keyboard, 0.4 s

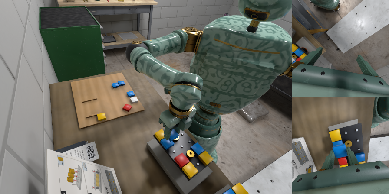R 128 457 324, 1 100 1, 84 -1 54, 37. L 612 368 142, 0 100 0, 92 0 -40, 110. Base. Camera 625, 5 67 74, 100 -7 0

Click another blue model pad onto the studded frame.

R> d25 f18 s50 x37
